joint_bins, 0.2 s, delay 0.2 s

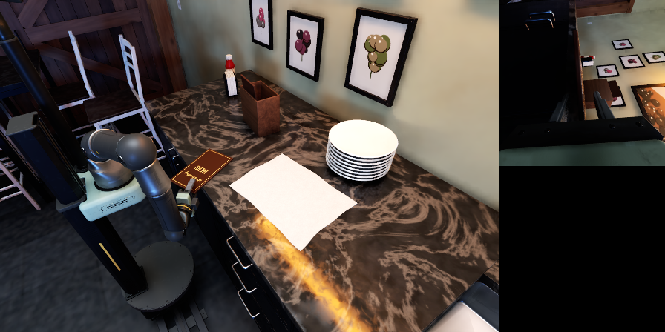R joints 71 63 2 122 58 86 -93, 308 -158 5, 60 80 0, 0 0 100, 44. Torso joints 579. Base. Camera 172 -1011 801, 32 69 -65, 88 -48 -7

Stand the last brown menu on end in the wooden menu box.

128 128 128 128 128 128 128 9 128 128 128 128
